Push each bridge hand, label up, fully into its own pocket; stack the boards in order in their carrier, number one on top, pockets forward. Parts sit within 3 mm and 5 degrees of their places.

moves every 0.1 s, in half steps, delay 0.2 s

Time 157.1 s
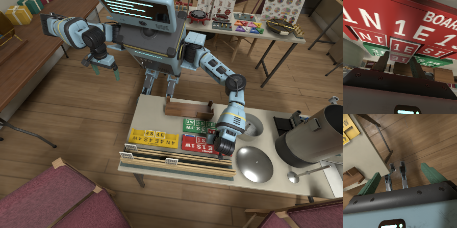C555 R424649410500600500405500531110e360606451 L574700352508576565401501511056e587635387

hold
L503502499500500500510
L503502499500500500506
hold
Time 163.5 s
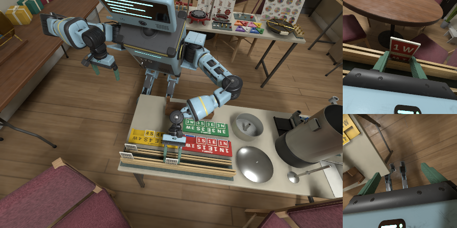C555 R424649410500600500405500531110e360606451 L513686307491550414401501511056e584634386

L500454500e508474505
L499448502e506472506
L500450504e508474505
L505458525504500500500
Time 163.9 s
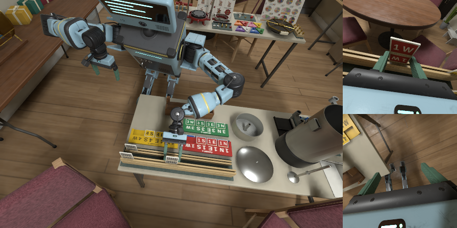C555 R424650410500600500405500531110e360606451 L513677307491550414401501511056e585630387

L514474552511500498500
L526484567527500496500
L539496573544500495500
L547506571552500493500e534472532
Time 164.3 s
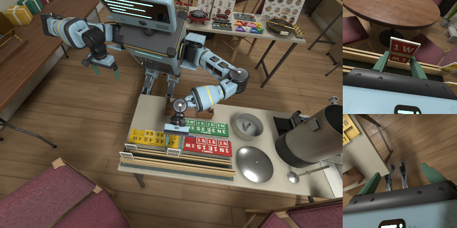C555 R424649410500600500405500531110e360606451 L516671317492559419401501511056e591625391

L552514567557500494500
L557520563557500494500
L562526559557500494500
L568532554557500494500
